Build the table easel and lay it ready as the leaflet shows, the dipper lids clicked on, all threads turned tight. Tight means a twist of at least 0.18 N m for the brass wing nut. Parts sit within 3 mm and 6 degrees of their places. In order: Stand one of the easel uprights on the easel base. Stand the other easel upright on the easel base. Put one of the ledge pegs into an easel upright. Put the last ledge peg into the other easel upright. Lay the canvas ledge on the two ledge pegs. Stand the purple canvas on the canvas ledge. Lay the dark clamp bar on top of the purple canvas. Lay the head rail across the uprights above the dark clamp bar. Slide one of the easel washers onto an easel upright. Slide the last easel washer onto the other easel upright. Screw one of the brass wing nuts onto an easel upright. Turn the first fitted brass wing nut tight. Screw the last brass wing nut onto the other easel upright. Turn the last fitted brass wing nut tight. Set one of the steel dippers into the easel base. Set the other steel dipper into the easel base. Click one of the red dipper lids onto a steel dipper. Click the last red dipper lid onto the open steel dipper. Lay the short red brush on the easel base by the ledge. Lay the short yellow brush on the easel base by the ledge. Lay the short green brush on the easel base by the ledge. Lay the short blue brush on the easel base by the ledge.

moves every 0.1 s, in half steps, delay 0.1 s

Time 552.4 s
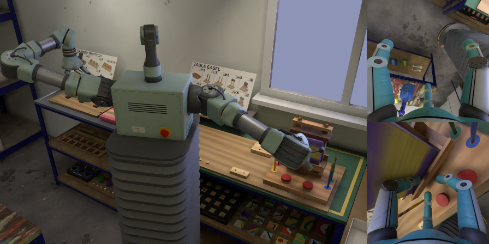C530 R627745579535577554458564436039t500474646i524514646m476514646e582667490 L367671643500600500596500528142t500582647i571459647m429459647e330622585

R500498500
R498498496t500496501
R495496491
R492494484
R486490478t500497501
R482488471t500500501
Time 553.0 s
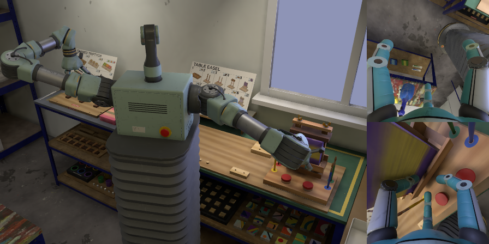C530 R626744578535577554458564436041t500470647i524514646m476514646e581666489 L367671643500600500596500528142t500582647i571459647m429459647e330622585

R478478467t500502500
R476466458t500502499
R471450454
R469438451
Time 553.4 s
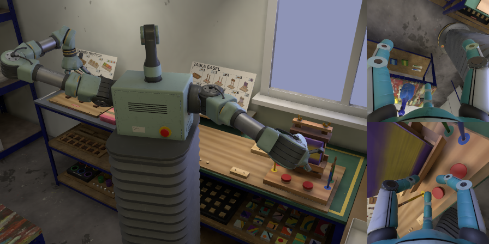C530 R622740572535577554458564436040t500472647i524514646m476514646e576661484 L367671643500600500596500528142t500582647i571459647m429459647e330622585

R467432450
R467430450
R472438456
R477450465
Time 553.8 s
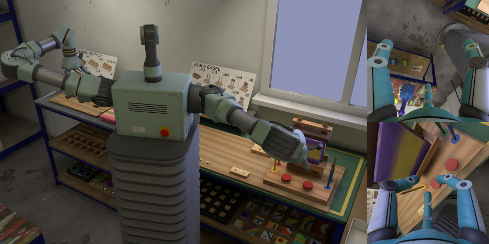C530 R617729564535577554458564436040t500472646i524514646m476514646e568648478 L367671643500600500596500528142t500582647i571459647m429459647e330622585

R486468478
R493482488
hold
hold
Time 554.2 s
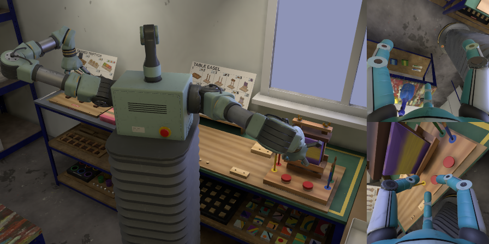C530 R615725561535577554458564436040t500472646i524514646m476514646e565643477 L367671643500600500596500528142t500582647i571459647m429459647e330622585

hold
hold
hold
hold
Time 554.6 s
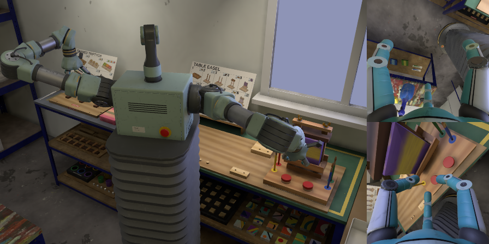C530 R615725561535577554458564436040t500472646i524514646m476514646e565642477 L367671643500600500596500528142t500582647i571459647m429459647e330622585

hold
hold
hold
hold
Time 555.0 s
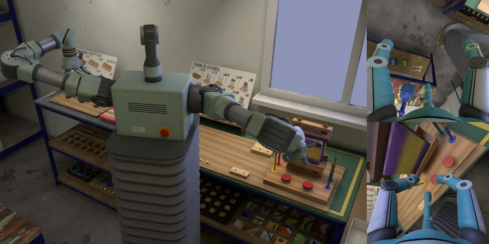C530 R615725561535577554458564436040t500472646i524514646m476514646e565642477 L367671643500600500596500528142t500582647i571459647m429459647e330622585

done
